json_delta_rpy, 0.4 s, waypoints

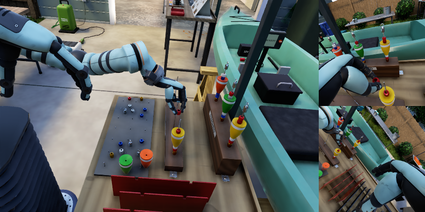R 408 -229 446, 0 0 -100, 100 0 0, 81, tips 13 -10 103, 18 89 104, 3 90 105. L 667 -16 215, 18 -47 -87, -94 -35 0, 3, tips 13 -29 104, 13 -51 105, 6 -38 53. Base. Camera 515 -477 616, 15 76 -63, 99 -14 7

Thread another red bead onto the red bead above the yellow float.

{"right": {"rotation": {"roll": -0.1, "pitch": 0.0, "yaw": 0.0}}, "left": {"position": {"x": 4.1, "y": -13.1, "z": -2.8}, "grip": 0.00, "thumb": {"thumb_x": 0.9, "thumb_y": -10.2, "thumb_z": -2.9}, "index": {"index_x": 1.5, "index_y": 10.4, "index_z": -3.3}, "middle": {"middle_x": 0.0, "middle_y": 0.0, "middle_z": -0.1}}, "base": {"forward": -0.1, "left": -0.2, "turn_left": 0.0}}
